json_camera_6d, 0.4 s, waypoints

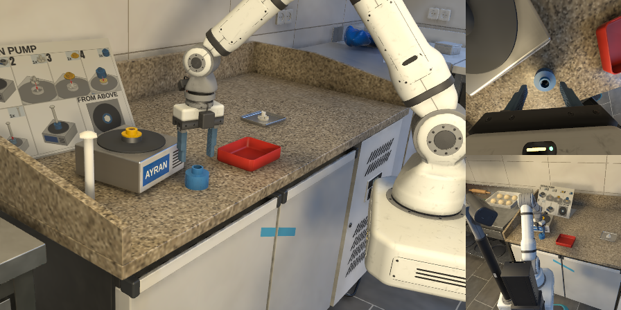R -86 -3 1233, -8 92 37, 82 -15 55, 66. Camera 535, 7 -93 -36
{"arm": {"position": [-0.086, -0.003, 1.233], "rotation": [-0.566, -0.350, 0.746, 0.820, -0.151, 0.552], "gripper": 0.066}}

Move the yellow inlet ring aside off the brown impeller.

{"arm": {"position": [-0.178, -0.087, 1.230], "rotation": [-0.585, -0.685, 0.434, 0.717, -0.186, 0.672], "gripper": 0.044}}
